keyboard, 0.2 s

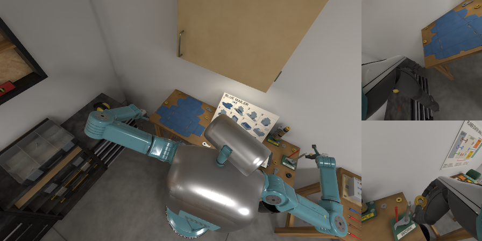R 875 944 397, -4 90 44, 100 0 8, 17, tips 17 25 107, 17 67 108, 6 45 63. L -225 957 637, -2 98 -17, -9 -17 -98, 96, tips 15 12 123, 21 -106 124, 4 -106 125. Base. Camera 1149, 3 82 57, 100 -4 0

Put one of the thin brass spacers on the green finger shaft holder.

R> a4 f8 w22 x15
